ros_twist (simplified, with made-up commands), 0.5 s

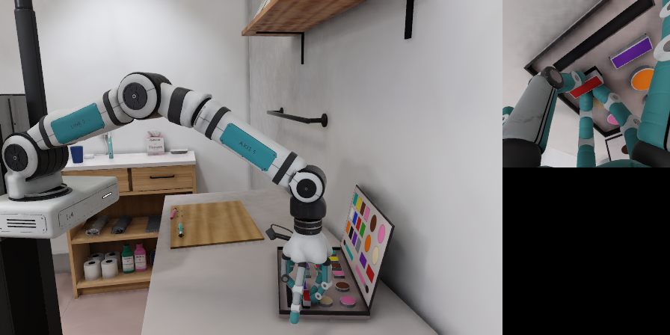R 744 -97 33, 0 0 -100, 100 6 0, 16, tips 0 -15 147, 104 -34 136, 10 13 147, -10 13 147, -104 -34 136. Base. Camera 717 -851 474, -12 97 -20, 99 12 -2

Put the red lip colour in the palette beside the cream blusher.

twist: {linear: {x: 0.000, y: 0.000, z: -0.013}, angular: {x: 0.00, y: 0.00, z: 0.00}}
gripper: {position: 0.001}
thumb: {thumb_x: 0.000, thumb_y: 0.000, thumb_z: 0.000}
index: {index_x: 0.000, index_y: 0.000, index_z: 0.000}
middle: {middle_x: 0.000, middle_y: 0.000, middle_z: 0.000}
ring: {ring_x: 0.000, ring_y: 0.000, ring_z: 0.000}
little: {little_x: 0.000, little_y: 0.000, little_z: 0.000}
cmd_vel: {linear: {x: 0.000, y: 0.000}, angular: {z: 0.000}}
